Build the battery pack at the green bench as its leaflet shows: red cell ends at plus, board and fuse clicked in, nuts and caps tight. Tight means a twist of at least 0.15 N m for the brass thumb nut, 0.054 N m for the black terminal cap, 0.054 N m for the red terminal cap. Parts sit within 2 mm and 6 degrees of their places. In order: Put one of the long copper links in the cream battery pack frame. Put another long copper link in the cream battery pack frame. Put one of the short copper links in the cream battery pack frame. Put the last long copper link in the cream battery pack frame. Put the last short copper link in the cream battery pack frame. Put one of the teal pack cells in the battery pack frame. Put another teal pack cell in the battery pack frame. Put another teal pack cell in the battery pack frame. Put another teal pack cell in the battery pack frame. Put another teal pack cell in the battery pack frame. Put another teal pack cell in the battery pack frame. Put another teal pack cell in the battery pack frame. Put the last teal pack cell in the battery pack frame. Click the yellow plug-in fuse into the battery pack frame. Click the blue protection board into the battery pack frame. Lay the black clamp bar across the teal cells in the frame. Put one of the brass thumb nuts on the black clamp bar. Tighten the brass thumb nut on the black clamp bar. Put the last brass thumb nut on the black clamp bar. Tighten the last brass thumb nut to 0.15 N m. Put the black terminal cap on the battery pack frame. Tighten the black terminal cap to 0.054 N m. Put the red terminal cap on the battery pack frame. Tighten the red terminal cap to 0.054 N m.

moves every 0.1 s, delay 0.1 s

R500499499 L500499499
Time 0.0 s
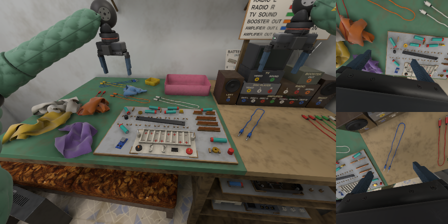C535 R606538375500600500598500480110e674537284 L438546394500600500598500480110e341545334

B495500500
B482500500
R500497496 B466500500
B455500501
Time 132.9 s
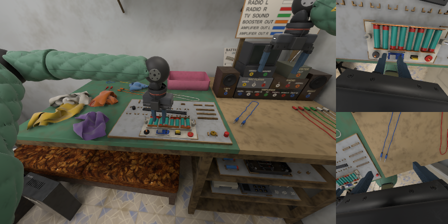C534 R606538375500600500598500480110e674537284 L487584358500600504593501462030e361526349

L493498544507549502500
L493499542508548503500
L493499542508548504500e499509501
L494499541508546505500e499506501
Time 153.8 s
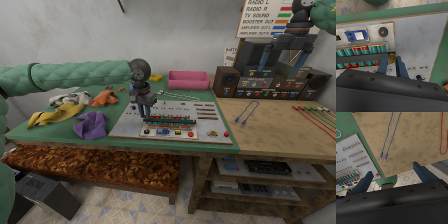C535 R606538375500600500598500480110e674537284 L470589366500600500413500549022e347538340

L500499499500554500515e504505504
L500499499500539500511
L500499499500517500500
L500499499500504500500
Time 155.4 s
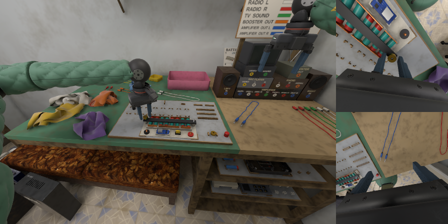C535 R606538375500600500598500480110e674537284 L470589367500600500418500443033e347536339

L500499499500446500500
L500499499500445500500e503495502
L500499499500445500500
L499498499500444500500e504496502
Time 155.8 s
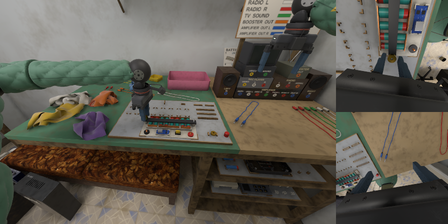C535 R606538375500600500598500480110e674537284 L470589367500600500494500400033e347533339

L499498499500445500500
L500498499500445500500e503495502
L500499499500445499500
L500499499500446499500e503495501
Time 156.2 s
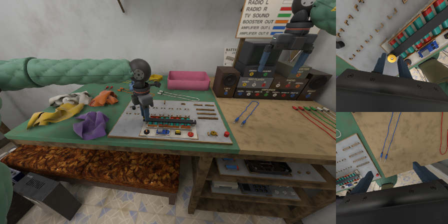C535 R606538375500600500598500480110e674537284 L470589367500600500560500420033e347532338

L500499499500444500500
L500498499500445500500
L500499499500446500500e503495502
L499499499500445500500
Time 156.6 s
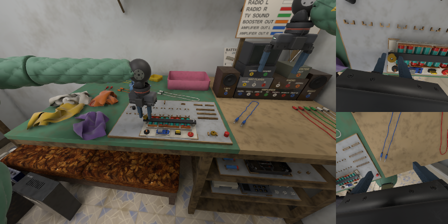C535 R606538375500600500598500480110e674537284 L470589366500600500600500498033e347529338

L500498499500445500500
L500499499500445499500e503495501
L500499500500446499500
L499498499500445500500
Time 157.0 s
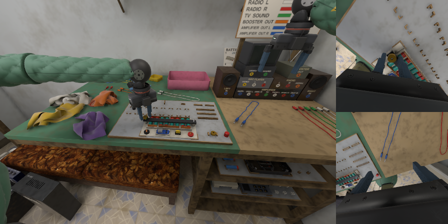C535 R606538375500600500598500480110e674537284 L470589367500600500571500571033e347526337

L499498499500455500467e504496502
L500498499500476500500
L500499499
hold
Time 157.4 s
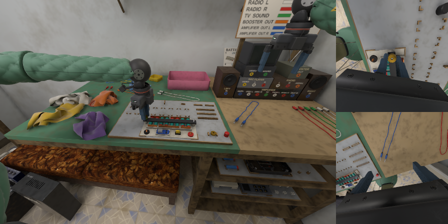C535 R606538375500600500598500480110e674537284 L470589367500600500537500593022e347525337

hold
hold
L500499499500522500500
L500499499501544500500
L500499499500554500500e501507504
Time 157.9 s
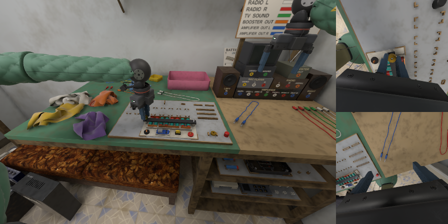C535 R606538375500600500598500480110e674537284 L470589367500600500563500578022e347526337

L500499499500556500500
L500499499500555500500e502506504
L500499499500555500500
L500499499500554500500e501507504
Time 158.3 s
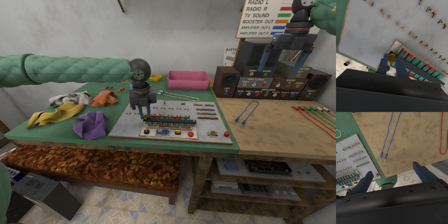C535 R606538375500600500598500480110e674537284 L470589367500600500600500508022e347528338

L500499499500555500500
L500499499500555500500e502505504
L500499499500556500500
L500499499501554500500
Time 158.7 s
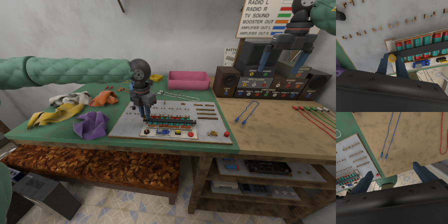C535 R606538375500600500598500480110e674537284 L470589367500600500580500441022e347530338

L500499499500554500500e502507504
L500499499500556500500
L500499499500554500500e503506504
L500499499500555500500
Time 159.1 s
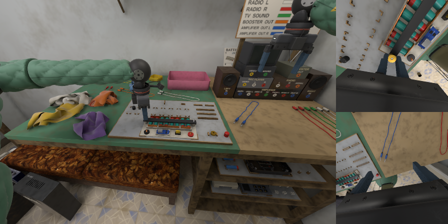C535 R606538375500600500598500480110e674537284 L470589367500600500513500401022e347533339

L500499499500554500500e503506504
L500499499500556500500
L500499499501555500500e501505503
L500499499500555500500
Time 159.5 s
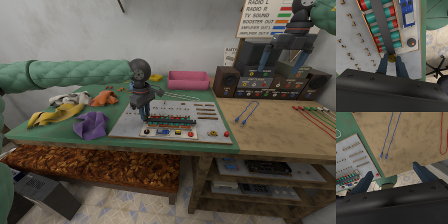C535 R606538375500600500598500480110e674537284 L470589367500600500438500422022e347535339

L500499499500554500500
L500499499500555500500e501505503
L500499499500555500500
L500499499500554500500
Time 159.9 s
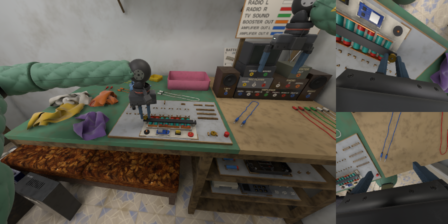C535 R606538375500600500598500480110e674537284 L470589367500600500400500500022e347537340

L500499499500555500500e501506503
L500499499500556500500
L499499499500555500500
L499499499500555500515e502506503
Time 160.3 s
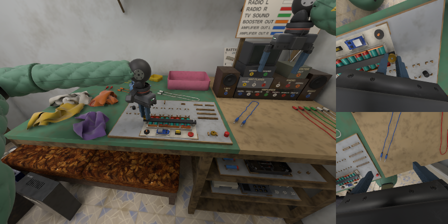C535 R606538375500600500598500480110e674537284 L470589367500600500424500565022e347538340

L500499499500539500511
L500499499500518500500
hold
hold
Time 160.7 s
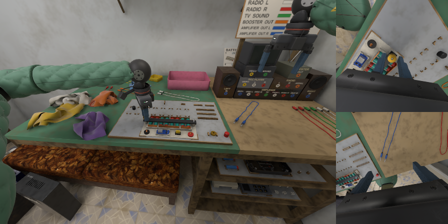C535 R606538375500600500598500480110e674537284 L470590367500600500460500592033e347540340

L499499499500484500500
L499499499500462500500e503499502
L500499499500449500500
L500498499501446500500e503496502
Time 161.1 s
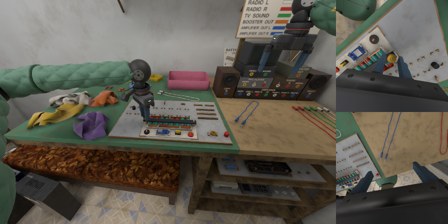C535 R606538375500600500598500480110e674537284 L470590367500600500423500564033e347539340

L500498499501446500500
L500498499500444500500e503496502
L500499499500445500500
L500499499500445500500e503496502
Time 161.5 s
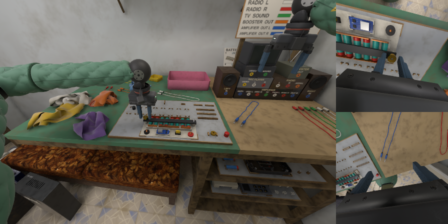C535 R606538375500600500598500480110e674537284 L470589367500600500401500489033e347537340

L500499499500446500500
L499498499500446500500e501496501
L499499499500445500500
L500499499500445500500e503496502
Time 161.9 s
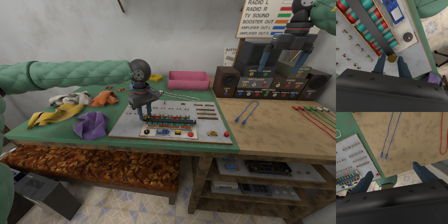C535 R606538375500600500598500480110e674537284 L470590366500600500438500422033e347535339

L500499499500445500500
L500498500501446500500e503495502
L500499499500445500500
L500498499500444500500e503495502
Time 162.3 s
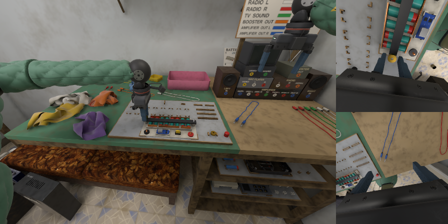C535 R606538375500600500598500480110e674537284 L470590367500600500504500400033e347534339

L500498499500445500500
L500498499500446500500e503496502
L499499499500446499500
L499499499500445499500e503497501
